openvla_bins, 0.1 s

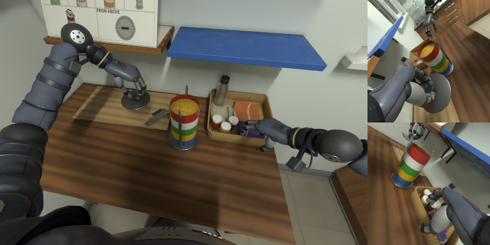R 247 63 520, -14 44 89, -54 -78 30, 59, tips 15 10 125, 24 84 126, 7 84 126, -10 40 66, -21 39 60. L -189 -103 544, 0 61 79, -100 1 0, 15, tips 15 -32 124, 22 -63 125, 4 -63 125, -13 -57 122, -27 -59 109. Base. Head 8 52. Camera 596, 0 -62 -79

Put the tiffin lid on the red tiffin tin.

128 128 128 128 128 128 157 128 128 128 128 128 128 128 128 128 128 128 128 128 128 128 136 126 123 128 131 131 2 128 128 128 128 128 128 128 128 128 128 128 128 128 128 128 128 128 128 128 128
